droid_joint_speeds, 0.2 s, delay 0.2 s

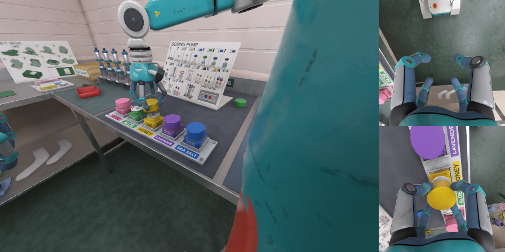R joints 67 70 -75 103 -94 75 -163, 451 -337 96, 1 0 -100, 86 51 1, 48, tips 0 -31 123, 31 0 123, 0 31 123, -31 0 123. L joints 92 21 -84 86 -87 79 -149, 426 -11 137, 0 0 -100, -63 78 0, 61, tips 0 37 123, 37 0 123, 0 -37 123, -37 0 123. Torso joints 485. Base. Head -57 34. Camera 124 -74 274, 44 -69 -57, -84 -54 0

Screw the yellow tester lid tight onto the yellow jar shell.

[-0.04, 0.02, -0.01, 0.06, -0.04, -0.04, 0.04, 0.74, 0.000, 0.000, 0.000, 0.000, 0.000, 0.000, 0.000, 0.000, 0.000, 0.000, 0.000, 0.000, 0.00, 0.00, 0.00, 0.00, 0.00, 0.00, 0.00, 0.52, 0.000, 0.000, 0.000, 0.000, 0.000, 0.000, 0.000, 0.000, 0.000, 0.000, 0.000, 0.000, 0.000, 0.000, 0.000, 0.00, 0.00, 0.00]
